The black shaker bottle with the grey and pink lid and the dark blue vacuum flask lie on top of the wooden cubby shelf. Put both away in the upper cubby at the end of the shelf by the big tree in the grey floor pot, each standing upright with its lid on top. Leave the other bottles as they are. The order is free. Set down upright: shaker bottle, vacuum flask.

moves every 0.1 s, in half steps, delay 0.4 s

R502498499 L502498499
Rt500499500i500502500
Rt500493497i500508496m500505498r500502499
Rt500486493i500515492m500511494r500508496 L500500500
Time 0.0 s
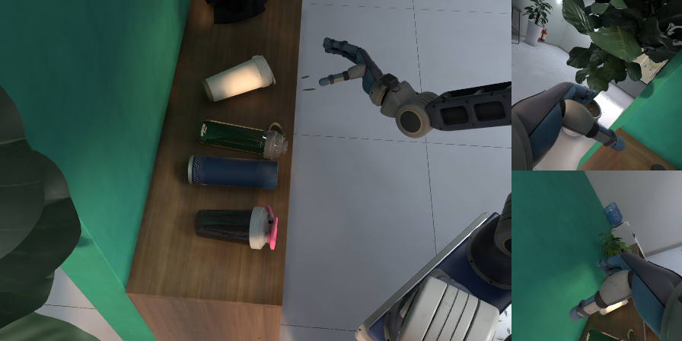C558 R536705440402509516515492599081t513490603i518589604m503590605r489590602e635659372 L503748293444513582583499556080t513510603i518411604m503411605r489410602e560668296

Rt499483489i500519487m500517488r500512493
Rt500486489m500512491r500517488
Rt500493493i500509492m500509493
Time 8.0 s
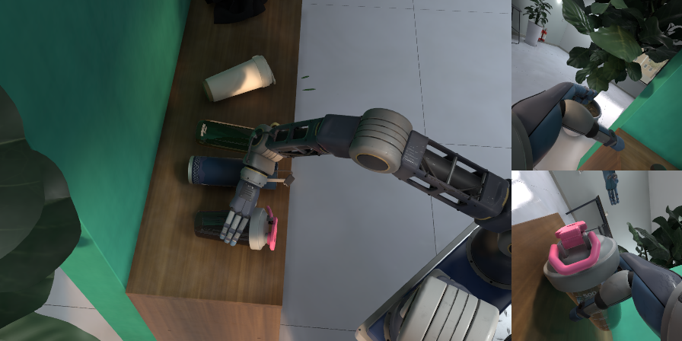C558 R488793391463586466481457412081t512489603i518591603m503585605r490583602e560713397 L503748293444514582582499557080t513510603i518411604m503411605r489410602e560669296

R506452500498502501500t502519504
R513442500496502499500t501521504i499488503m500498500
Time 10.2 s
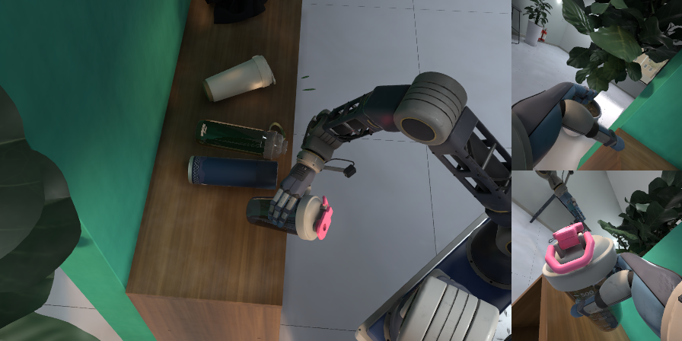C558 R521774389473580446447441439077t513494604i517586605m503582606r489581602e577688396 L503748293444513582582499556080t513510603i518411604m503411605r489410602e560669296

R549540490477520480500
R538546486477520479500
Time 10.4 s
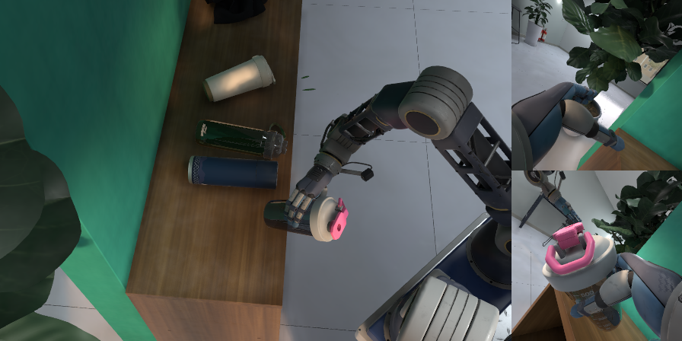C558 R530776388475577441439440448077t512494604i517586605m503582606r490581602e579687399 L503748293444513582583499556080t513510603i518411604m503411605r489410602e560669296

R530552484477518479500
R519560485477520479500
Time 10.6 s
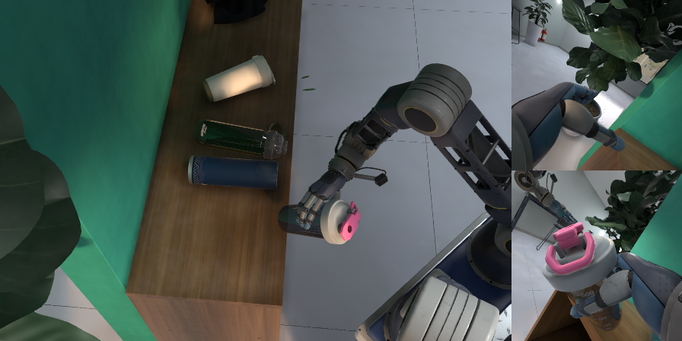C558 R537779387476572435431441459077t512494604i517586605m503582606r490581602e580688401 L503748293444514582583499556080t513510603i518411604m503411605r489410602e560668296

R510568482477520479500
R500574479479520479500e462578522
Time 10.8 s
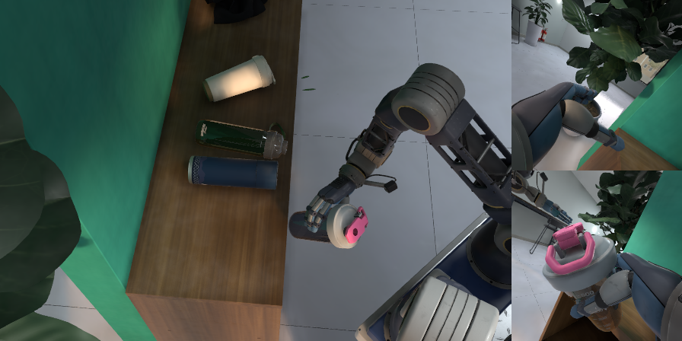C558 R541784386476568431424443470077t512494604i517586605m503582606r490581602e578691404 L503748293444513582583499556080t513510603i518411604m503411605r489410602e560668296

R490580478479522479500e460586515
R484584476479522479500e464590514
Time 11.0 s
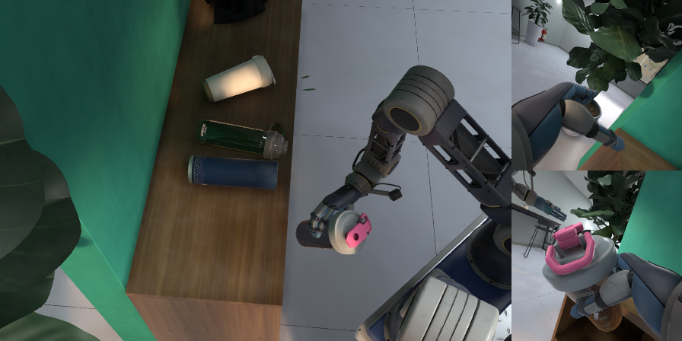C558 R544790384477564427417447480077t512494604i517586605m503582606r490581602e576696407 L503748293444514582583499556080t513510603i518411604m503411605r489410602e560668296

R482586478479522479500e467592511
R482588478479522479500t500531502i500483503
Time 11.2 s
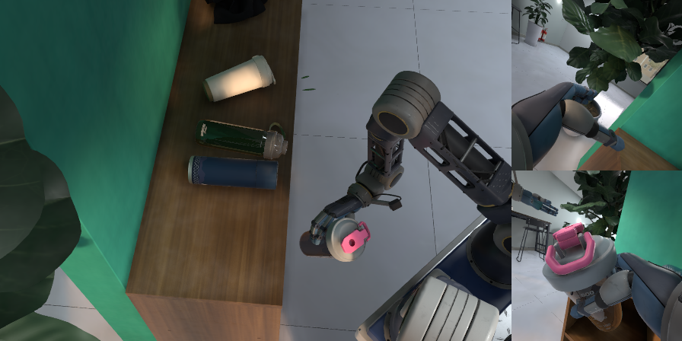C558 R545798382476559423412453492077t512494604i517586605m503582606r490581602e572703411 L503748293444514582583499556080t513510603i518411604m503411605r489410602e560668296

R480588475479520479500
R480588477479522479500
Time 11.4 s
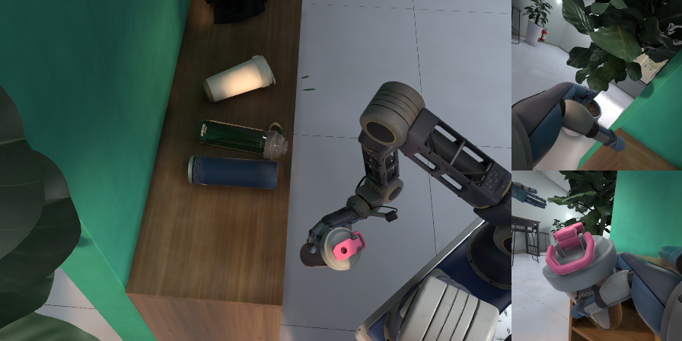C558 R543807379474555420408460503077t512494604i517586605m503582606r490581602e567713412 L503748293444514582582499557080t513510603i518411604m503411605r489410602e560668296

R482584478481522480500e489586501
R484578478483520480500e490578493
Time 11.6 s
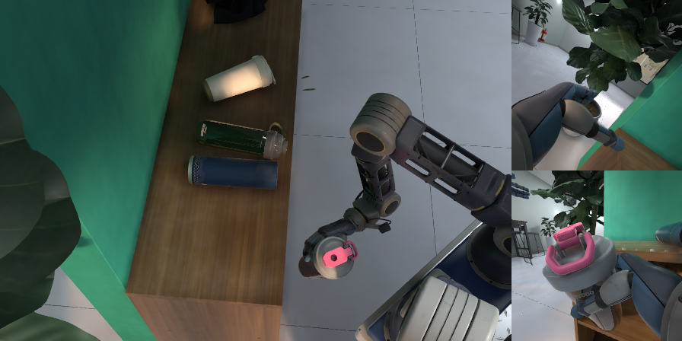C558 R541817377471550418406468513077t512494604i517586605m503582606r490581602e564723414 L503748293444514582583499556080t513510603i518411604m503411605r489410602e560668296

R485568479484516483500e494568492
R488554484488514486500
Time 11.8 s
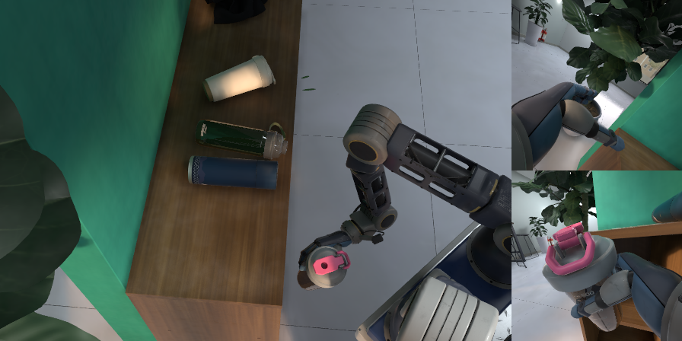C558 R538827374469546417405477523077t512494604i517586605m503582606r490581602e562733415 L503748293444514582583499556080t513510603i518411604m503411605r489410602e560668295

R491542489491512489500
R495522494495506494500
